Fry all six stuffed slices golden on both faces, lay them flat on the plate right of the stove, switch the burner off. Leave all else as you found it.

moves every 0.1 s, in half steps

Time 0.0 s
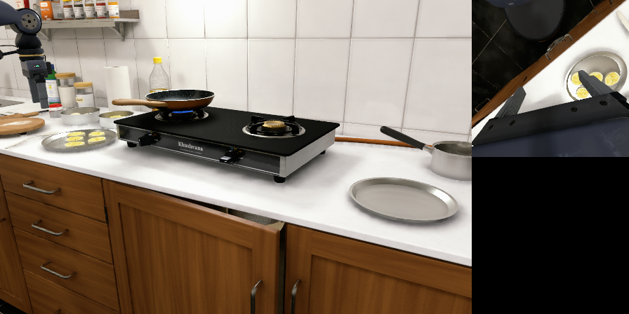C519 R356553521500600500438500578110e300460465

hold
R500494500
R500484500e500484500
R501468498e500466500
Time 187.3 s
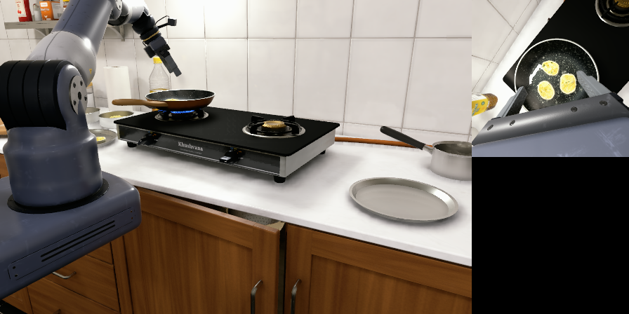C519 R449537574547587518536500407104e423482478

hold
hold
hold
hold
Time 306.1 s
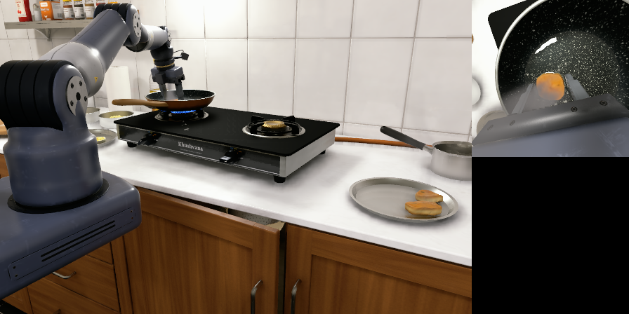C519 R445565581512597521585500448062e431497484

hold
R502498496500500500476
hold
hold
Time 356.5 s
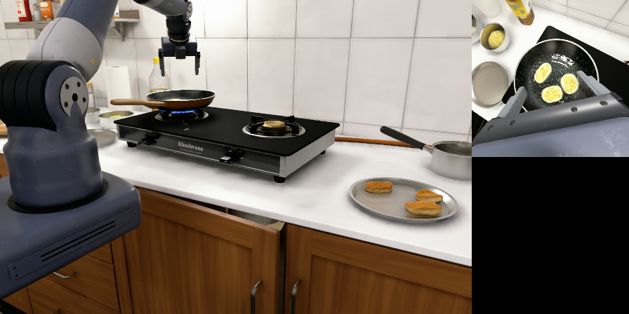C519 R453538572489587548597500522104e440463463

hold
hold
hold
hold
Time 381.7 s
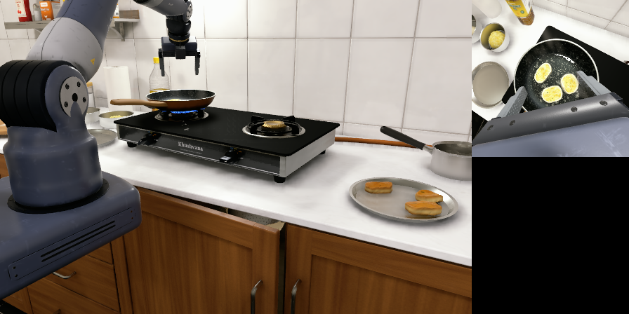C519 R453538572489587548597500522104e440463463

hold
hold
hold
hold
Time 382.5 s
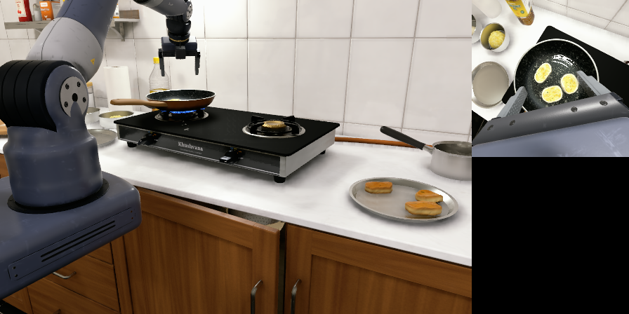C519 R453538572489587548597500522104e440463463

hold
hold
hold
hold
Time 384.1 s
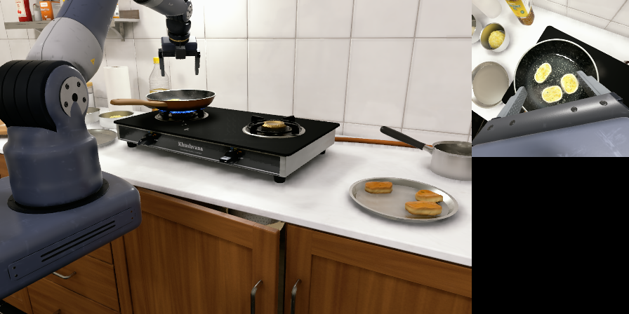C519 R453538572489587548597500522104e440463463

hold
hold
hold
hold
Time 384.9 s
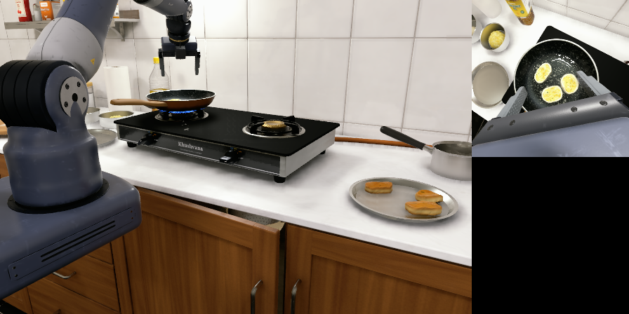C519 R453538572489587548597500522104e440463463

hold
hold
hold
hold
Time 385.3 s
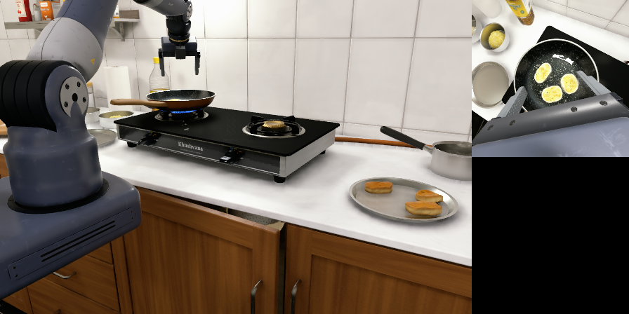C519 R453538572489587548597500522104e440463463

hold
hold
hold
hold
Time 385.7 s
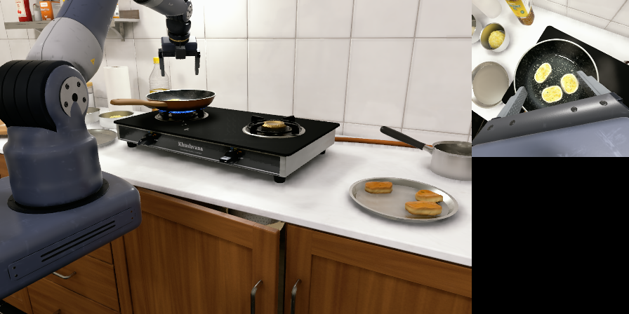C519 R453538572489587548597500522104e440463463

hold
hold
hold
hold
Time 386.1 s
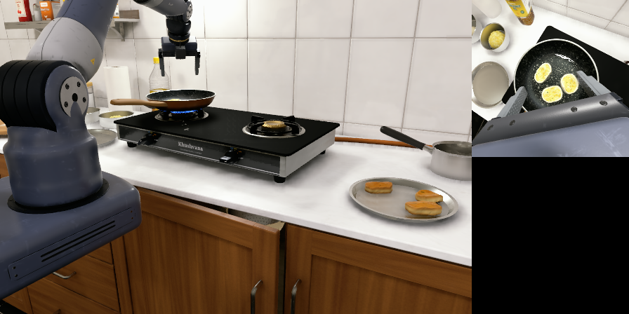C519 R453538572489587548597500522104e440463463

hold
hold
hold
hold
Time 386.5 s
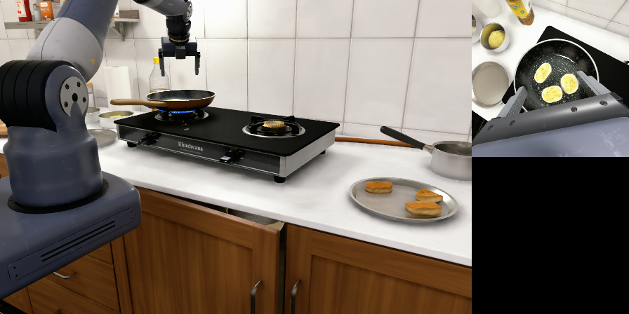C519 R453538572489587548597500522104e440463463

hold
hold
hold
hold
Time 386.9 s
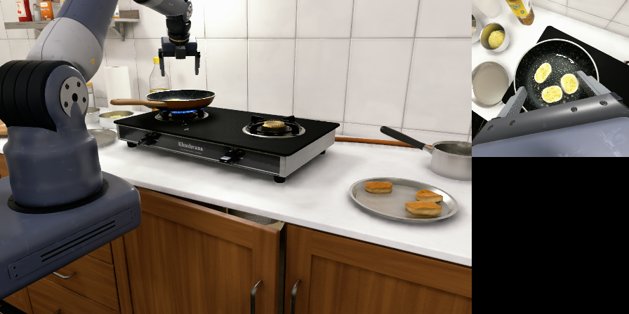C519 R453538572489587548597500522104e440463463

hold
hold
hold
hold
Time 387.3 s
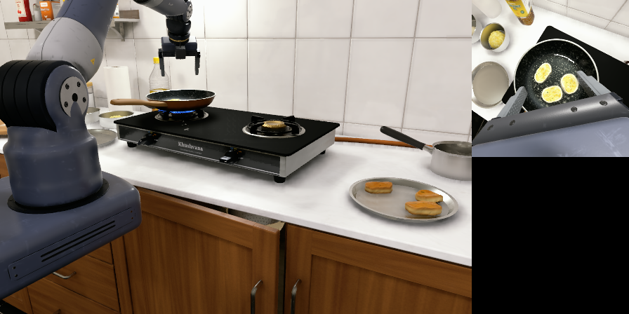C519 R453538572489587548597500522104e440463463

hold
hold
hold
hold
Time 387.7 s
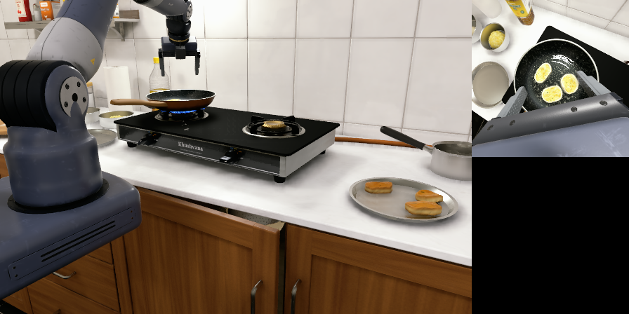C519 R453538572489587548597500522104e440463463

hold
hold
hold
hold
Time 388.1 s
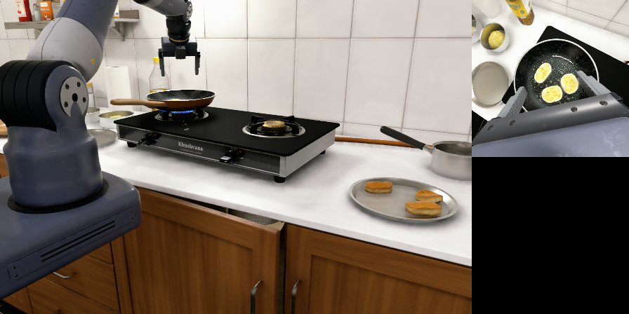C519 R453538572489587548597500522104e440463463

hold
hold
hold
hold
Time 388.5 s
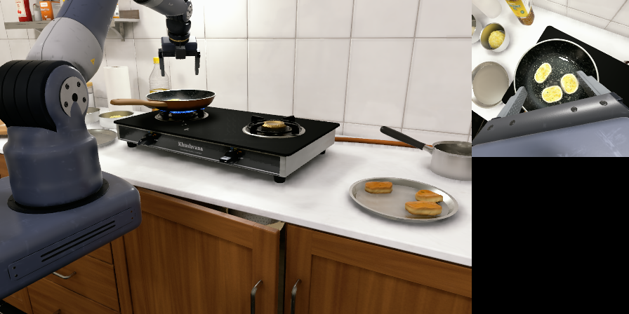C519 R453538572489587548597500522104e440463463

hold
hold
hold
hold
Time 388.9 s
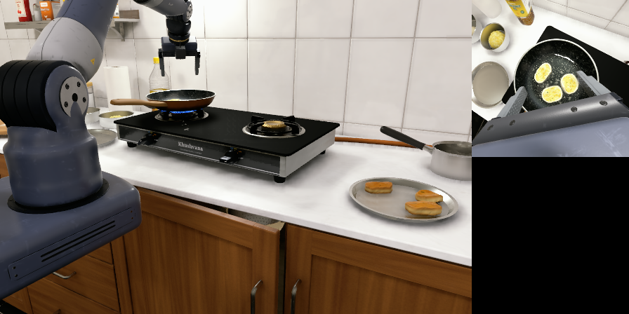C519 R453538572489587548597500522104e440463463

hold
hold
hold
hold
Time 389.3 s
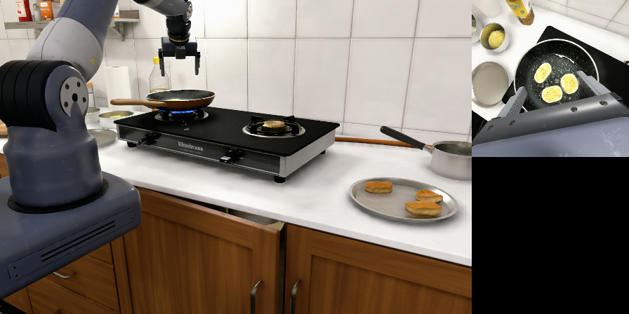C519 R453538572489587548597500522104e440463463

hold
hold
hold
hold
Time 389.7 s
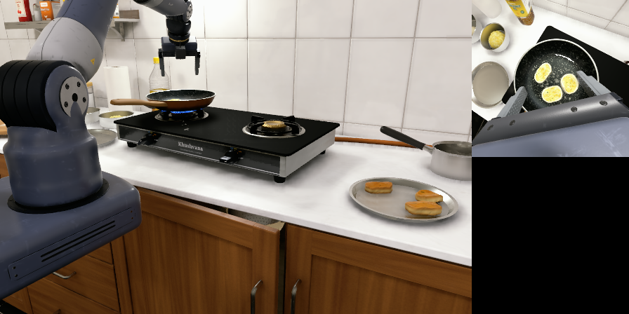C519 R453538572489587548597500522104e440463463

hold
hold
hold
hold
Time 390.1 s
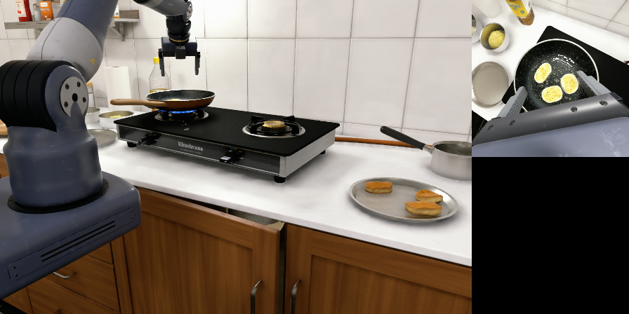C519 R453538572489587548597500522104e440463463

hold
hold
hold
hold
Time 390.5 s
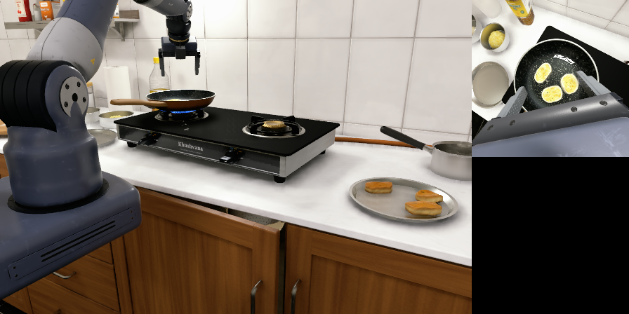C519 R453538572489587548597500522104e440463463

hold
hold
hold
hold
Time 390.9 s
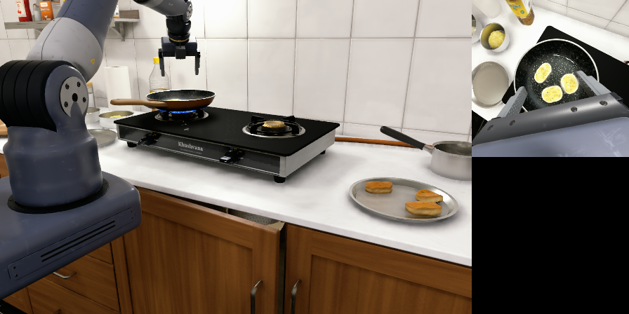C519 R453538572489587548597500522104e440463463

hold
hold
hold
hold
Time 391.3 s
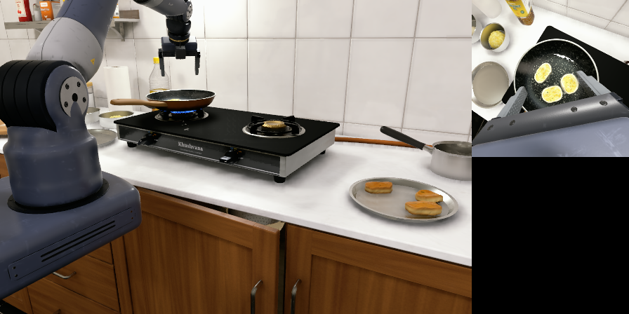C519 R453538572489587548597500522104e440463463

hold
hold
hold
hold
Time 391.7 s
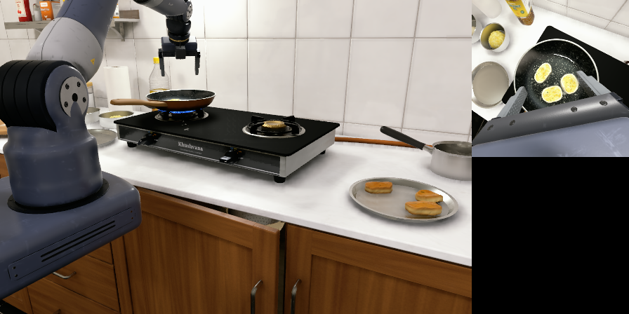C519 R453538572489587548597500522104e440463463

hold
hold
hold
hold
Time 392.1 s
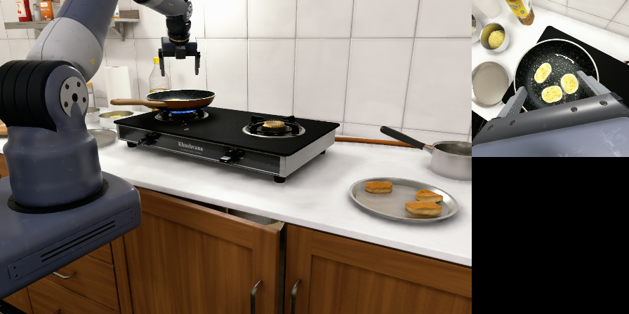C519 R453538572489587548597500522104e440463463

hold
hold
hold
hold
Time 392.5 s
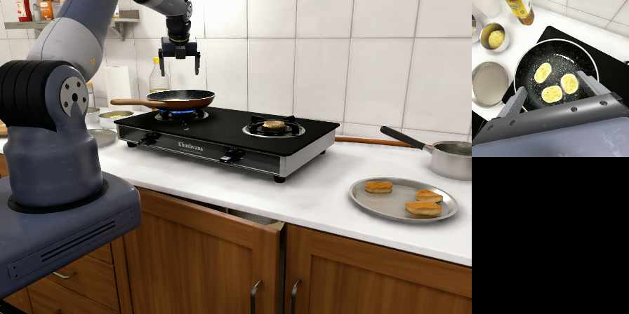C519 R453538572489587548597500522104e440463463

hold
hold
hold
hold
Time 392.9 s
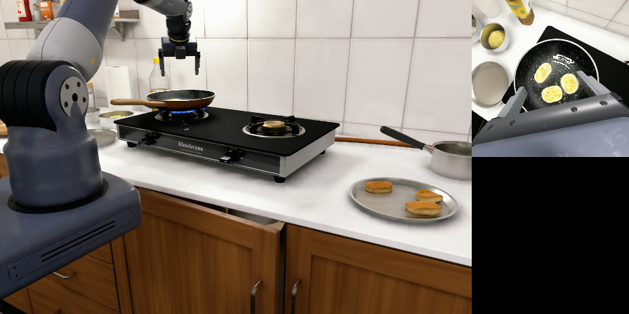C519 R453538572489587548597500522104e440463463

hold
hold
hold
hold
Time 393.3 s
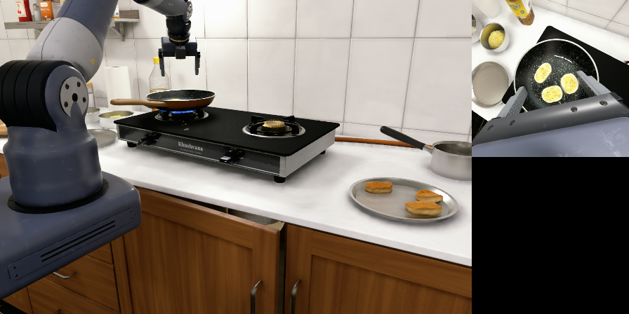C519 R453538572489587548597500522104e440463463

hold
hold
hold
hold
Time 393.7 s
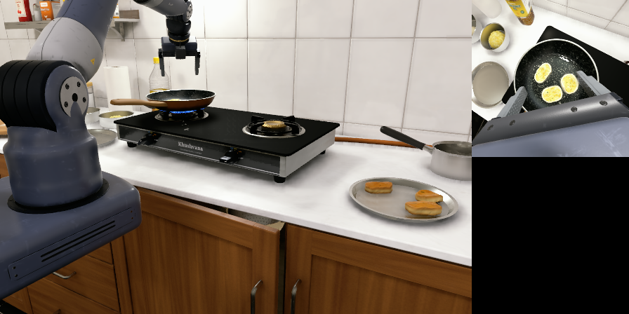C519 R453538572489587548597500522104e440463463

hold
hold
hold
hold
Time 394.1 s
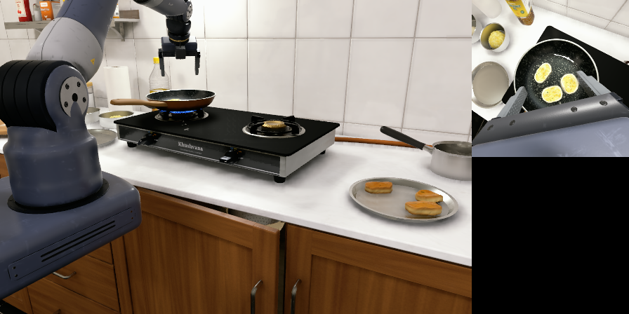C519 R453538572489587548597500522104e440463463

hold
hold
hold
hold
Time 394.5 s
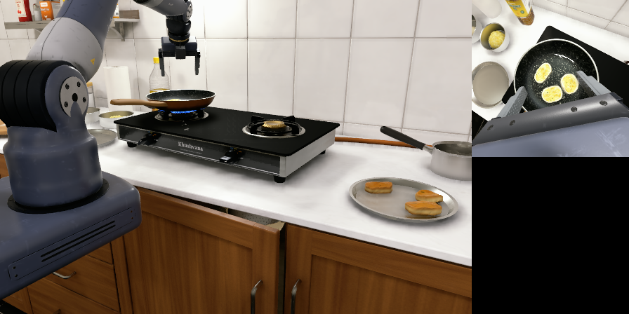C519 R453538572489587548597500522104e440463463

hold
hold
hold
hold
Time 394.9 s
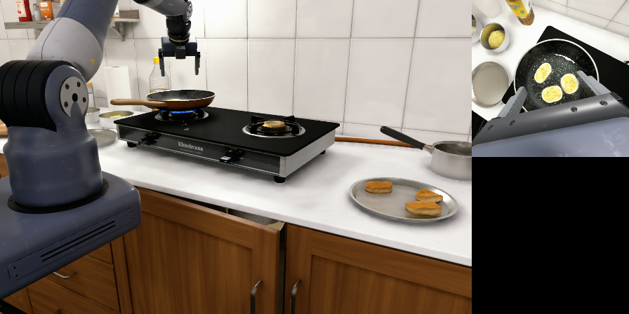C519 R453538572489587548597500522104e440463463

hold
hold
hold
hold
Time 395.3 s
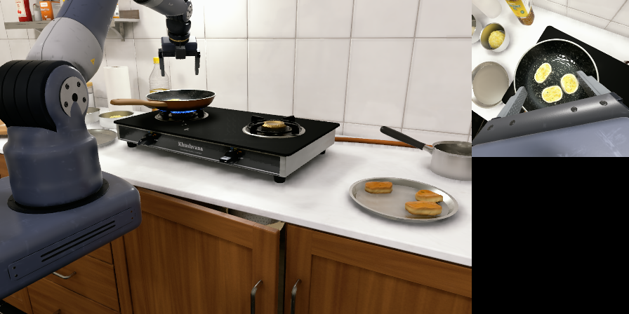C519 R453538572489587548597500522104e440463463

hold
hold
hold
hold
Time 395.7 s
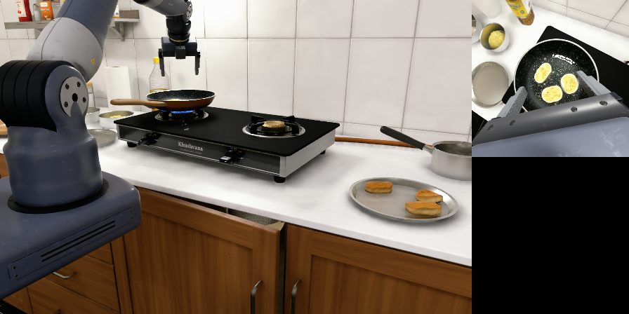C519 R453538572489587548597500522104e440463463

hold
hold
hold
hold
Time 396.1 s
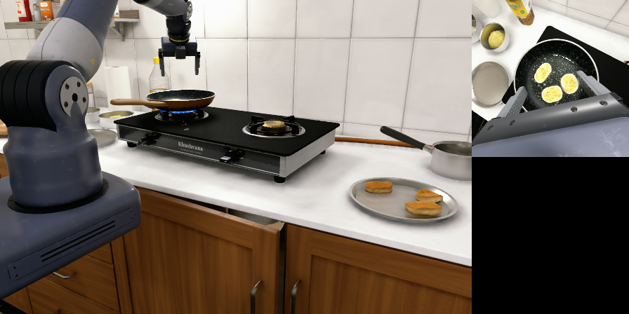C519 R453538572489587548597500522104e440463463

hold
hold
hold
hold
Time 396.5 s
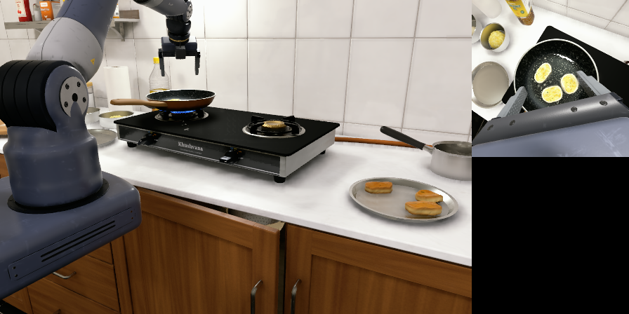C519 R453538572489587548597500522104e440463463

hold
hold
hold
hold
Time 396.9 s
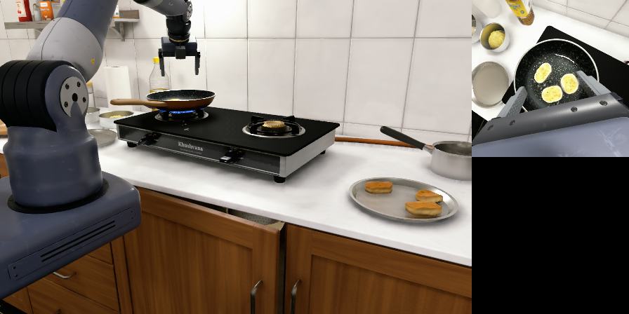C519 R453538572489587548597500522104e440463463

hold
hold
hold
hold
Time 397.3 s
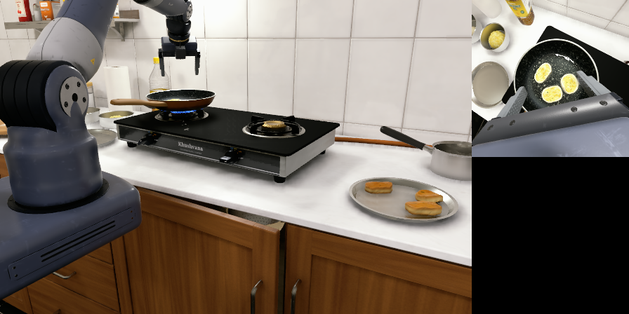C519 R453538572489587548597500522104e440463463

hold
hold
hold
hold
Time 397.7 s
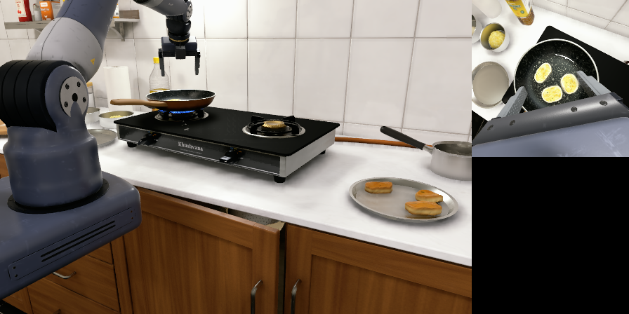C519 R453538572489587548597500522104e440463463

hold
hold
hold
hold
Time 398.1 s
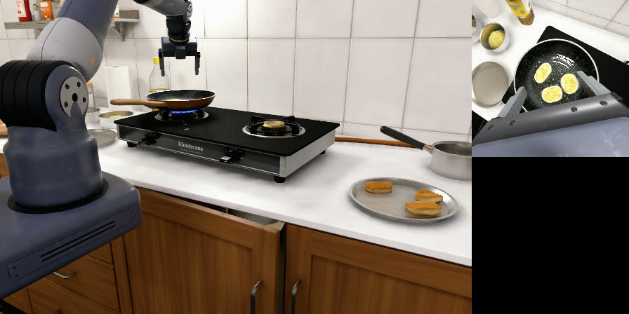C519 R453538572489587548597500522104e440463463

hold
hold
hold
hold
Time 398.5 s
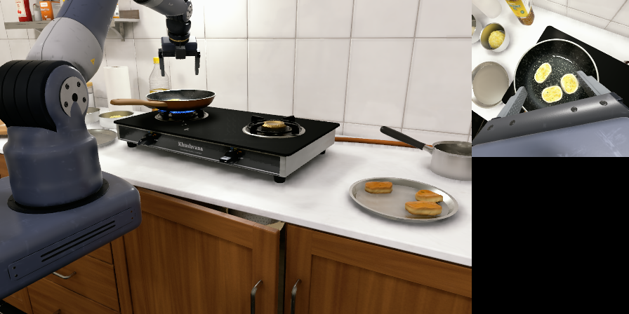C519 R453538572489587548597500522104e440463463

hold
hold
hold
hold
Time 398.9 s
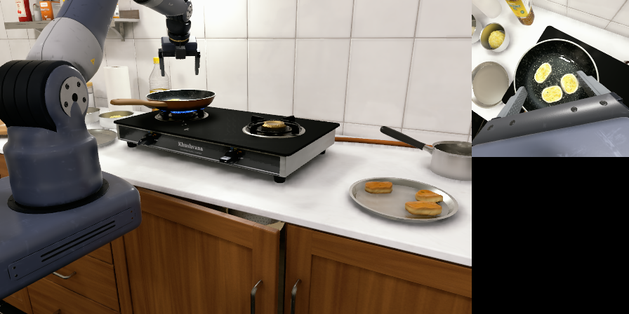C519 R453538572489587548597500522104e440463463

hold
hold
hold
hold
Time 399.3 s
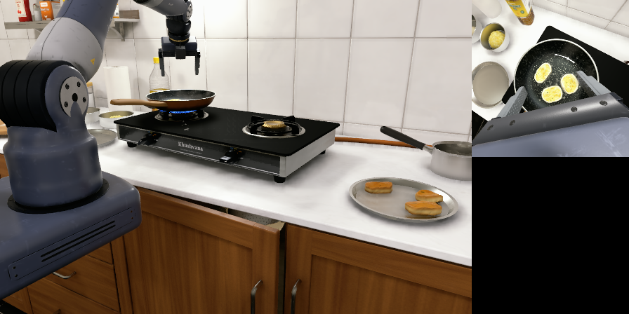C519 R453538572489587548597500522104e440463463

hold
hold
hold
hold
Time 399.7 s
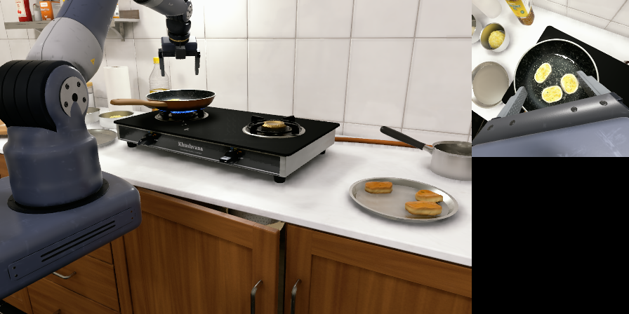C519 R453538572489587548597500522104e440463463

hold
hold
hold
hold
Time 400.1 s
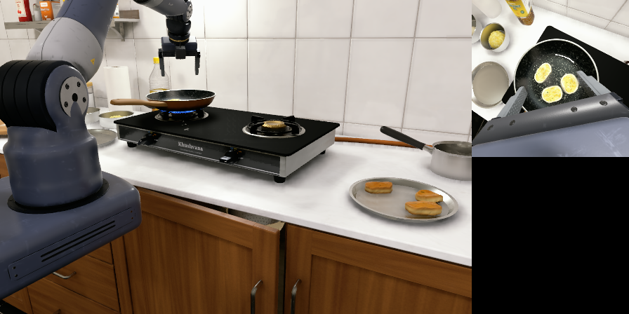C519 R453538572489587548597500522104e440463463

hold
hold
hold
hold
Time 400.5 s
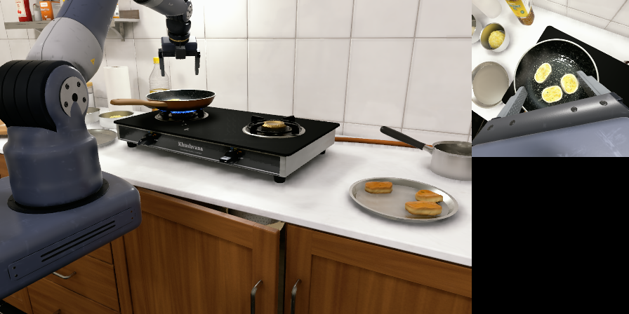C519 R453538572489587548597500522104e440463463

hold
hold
hold
hold
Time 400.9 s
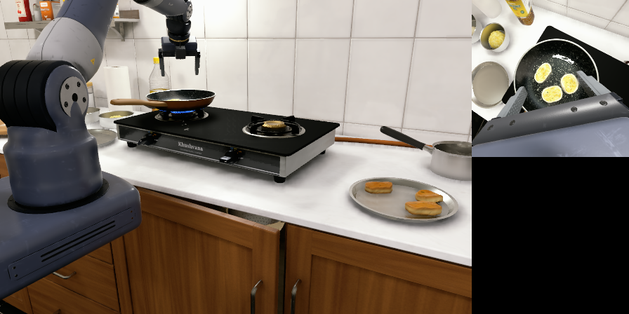C519 R453538572489587548597500522104e440463463

hold
hold
hold
hold
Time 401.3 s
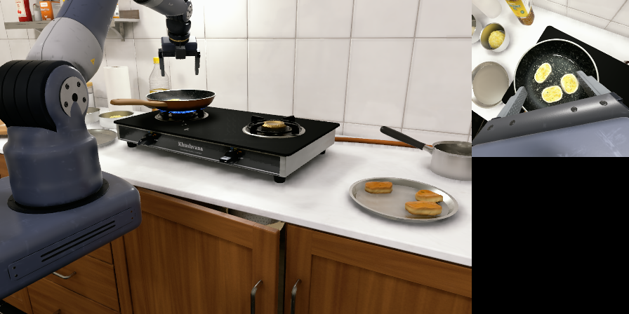C519 R453538572489587548597500522104e440463463

hold
hold
hold
hold
